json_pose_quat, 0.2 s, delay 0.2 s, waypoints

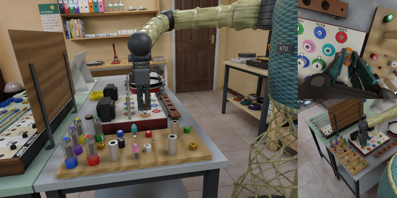R 626 -154 100, 0 -1 -100, 7 100 -1, 16. Base. Camera 658 527 361, -7 -94 -33, -99 10 -6
{"arm": {"position": [0.626, -0.154, 0.100], "rotation": [0.002, -0.036, -0.999, 0.004], "gripper": 0.016}, "base": [0.000, 0.000, 0.000]}

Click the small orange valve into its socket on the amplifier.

{"arm": {"position": [0.625, -0.153, 0.087], "gripper": 0.009}, "base": [0.000, 0.000, -0.001]}
